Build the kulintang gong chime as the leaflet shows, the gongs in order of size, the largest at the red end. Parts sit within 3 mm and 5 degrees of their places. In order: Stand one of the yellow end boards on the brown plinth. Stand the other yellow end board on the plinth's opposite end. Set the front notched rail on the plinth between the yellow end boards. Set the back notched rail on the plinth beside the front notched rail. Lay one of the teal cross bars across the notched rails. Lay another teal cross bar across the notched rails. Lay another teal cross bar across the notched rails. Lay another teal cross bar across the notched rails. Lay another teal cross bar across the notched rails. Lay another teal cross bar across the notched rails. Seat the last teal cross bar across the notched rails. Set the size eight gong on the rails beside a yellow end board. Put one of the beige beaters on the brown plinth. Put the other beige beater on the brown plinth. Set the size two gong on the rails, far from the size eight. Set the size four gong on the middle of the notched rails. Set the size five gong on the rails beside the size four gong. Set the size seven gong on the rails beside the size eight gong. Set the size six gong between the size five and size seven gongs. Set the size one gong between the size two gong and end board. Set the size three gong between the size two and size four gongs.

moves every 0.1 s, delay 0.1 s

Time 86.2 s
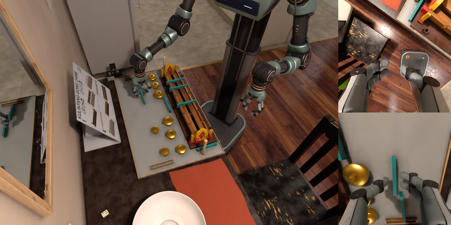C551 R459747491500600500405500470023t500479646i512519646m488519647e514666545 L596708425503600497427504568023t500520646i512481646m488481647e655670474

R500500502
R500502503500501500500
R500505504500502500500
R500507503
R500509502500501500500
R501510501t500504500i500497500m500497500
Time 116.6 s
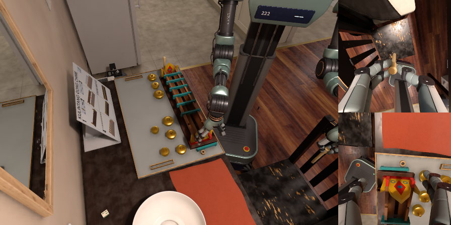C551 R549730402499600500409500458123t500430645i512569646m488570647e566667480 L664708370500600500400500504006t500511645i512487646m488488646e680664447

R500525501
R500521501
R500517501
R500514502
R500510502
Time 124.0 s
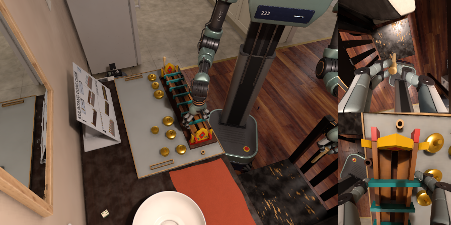C551 R535738429501600496408500461101t500440645i512551647m488564646e553673509 L663708370500600500400500504006t500511645i512487646m488488646e680664447

R501500502498500502500m500492501
R502501501497501503500t500507501i500499500m500490501
R502501501498501503500t500511501i500496500m500488501
R501501501498500503500t500515501i500493500m500485502
R501501500499500502500
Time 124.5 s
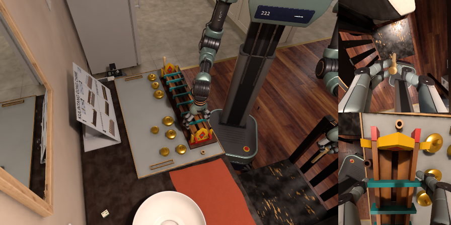C551 R536739429498600493407496462102t500438645i512553647m488563646e555673510 L664708370500600500400500504006t500511645i512487646m488488646e680664447

Rt500513501i500497500m500486502
Rt500511501i500498500m500487502
Rt500510501i500499500m500488502
Rt500507501m500492501
R500499501t500502500i500499500m500497500
Rt500499500i500501500m500501500
Rt500498500i500502500m500502500
Rt500497500i500504500m500503500
Rt500496500i500505500m500504500
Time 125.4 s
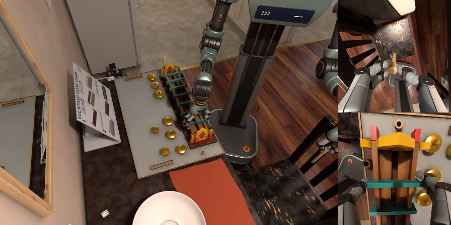C551 R536739429497600492408494462105t500437645i512553647m488565645e556674511 L663708370500600500400500504006t500511645i512487646m488488646e680664447

R500498501t500492500i500514500m500508500
R500497501t500495501i500513500m500504501
R500496501t500496501i500511500m500501501
R500495501
R501494501t500506501i500496500m500494501
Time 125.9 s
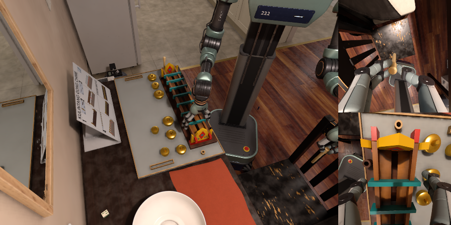C551 R536738429496600492408494462123t500429645i512568647m488571646e556673511 L663708370500600500400500504006t500511645i512487646m488488646e680664447

R501492501t500515500i500489500m500487501 Lt500488494i500512495
R500491500t500513500m500487501
R500490501i500490499m500488500
R500489500t500493500i500490500m500489500
R499491501t500491500i500489500m500489500
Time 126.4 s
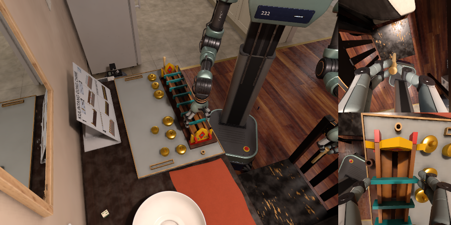C551 R536734429497600492408494462100t500441646i512558647m488558647e555673511 L664708370500600500400500504006t500512645i512488646m488489646e680664447

R498493501i500488500m500489500
R498495501500499500500i500489500m500489500
R497497500i500489500m500489500
R494498501500498500500i500488500m500488500
R491499501500497500500i500488500m500488500
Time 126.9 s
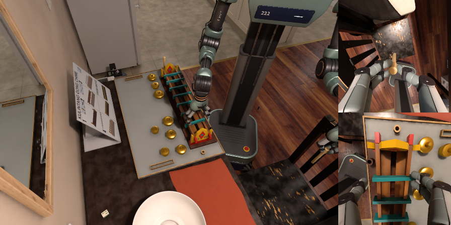C551 R535731429497600492408494462093t500432646i512542647m488542647e554673511 L663708370500600500400500504006t500512645i512488646m488489646e680664447

R487499501500496500500i500488500m500488500
R484499502501495500500i500488500m500488500
R481499502501494499500i500487500m500487500
R480499502501493499500t500517501i500497499m500496499
R477499501501492500500t500529500i500491497m500491497
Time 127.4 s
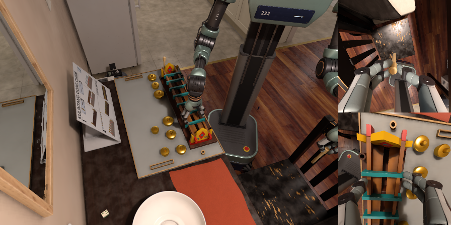C551 R527731429498600493411495454076t500431646i512525647m488525647e546671511 L663708370500600500400500504006t500512645i512488646m488489646e680664447

R475499501501492500500t500515500i500497500m500497500
R474499501501492500500t500513499
R473499502501491500500t500510499
R473499502501491500500t500511499
R474499502501492500500t500512500
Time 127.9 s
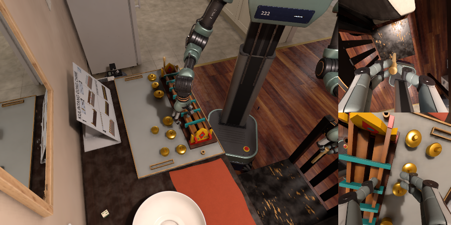C551 R514731429499600495419496441046t500456646i512519647m488519647e536668509 L663708370500600500400500504006t500512645i512488646m488489646e680664447

R474498501501492500500t500512500
R475499502501491500500t500512500
R474501501501491500500t500512500
R475504502501492500500t500506498i500495498m500495498
R476505501500492500500t500513495i500488496m500488496
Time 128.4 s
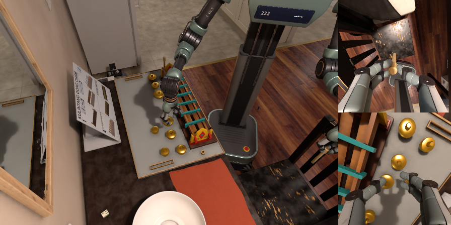C551 R500732430500600497430498429028t500474646i512519647m488519647e527663506 L663708370500600500400500504006t500512645i512488646m488489646e680664447

R477506502500492500500t500502500i500499500m500499500
R478507501501493501500t500507499i500497499m500497499
R481509501501494501500t500497503i500507502m500507502
R484510501501495500500t500499501
R486510501500495500500
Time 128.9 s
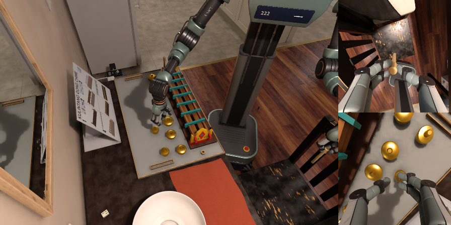C551 R488736430500600499440499420014t500483644i512514645m488514645e523660500 L663708370500600500400500504006t500512645i512488646m488489646e680664447

R488510501500496501500t500499501
R491510502500497501500
R494507501500498501500
R497504501500498500500
R499502500
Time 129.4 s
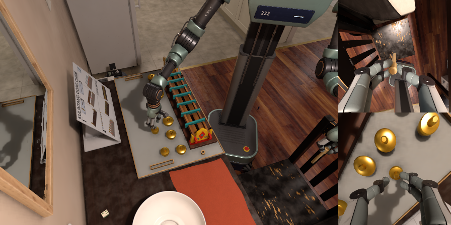C551 R481742431500600500445500416021t500480646i512519646m488518646e523658494 L663708370500600500400500504006t500512645i512488646m488489646e680664447

R499503501
hold
hold
R501498501500500501500
hold
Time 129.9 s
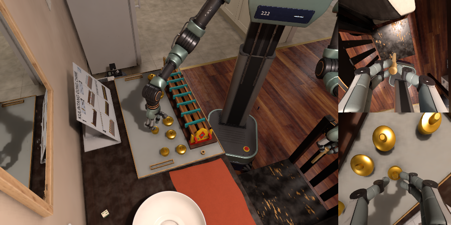C551 R481743430501600500446500416021t500480646i512519646m488519646e523657493 L663708370500600500400500504006t500512645i512488646m488489646e680664447

hold
hold
hold
R501503502
R501507502
R501509501
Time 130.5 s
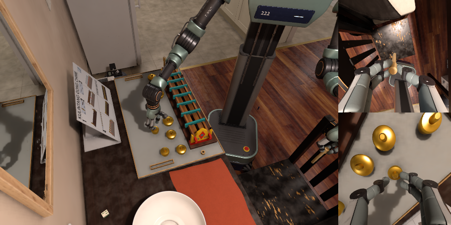C551 R481744431500600500446500416021t500480646i512519646m488519646e523657493 L663708370500600500400500504006t500512645i512488646m488489646e680664447

R501510500t500505500i500496500m500496500
R501510501t500506500
R502508501t500506500i500495500m500495500
R501503501t500506500i500495500m500495500
Rt500506500i500495500m500495500
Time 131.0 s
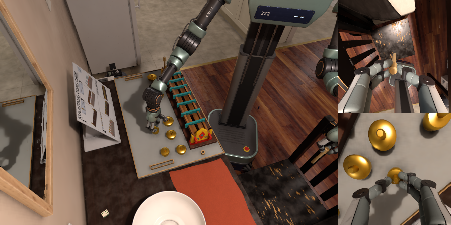C551 R481749431500600500446500416013t500485646i512515646m488515646e524657489 L663708370500600500400500504006t500512645i512488646m488489646e680664447

Rt500503500i500495500m500495500
Rt500500499i500495500m500498500
Rt500506497i500497498m500496498
Rt500512495i500495497m500493497
Rt500511496
